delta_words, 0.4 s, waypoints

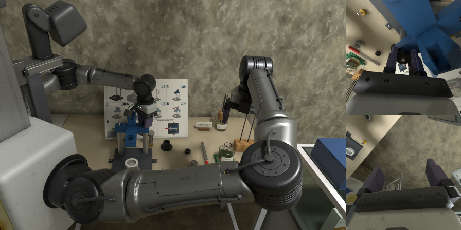R 239 404 637, 0 100 0, 90 0 -44, 94. L -85 580 874, 0 100 0, -69 0 72, 27. Base. Camera 763, 3 52 85, 100 -6 0

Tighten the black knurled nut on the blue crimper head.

R right 0 L right 0 cw 7 close 27 B500500500
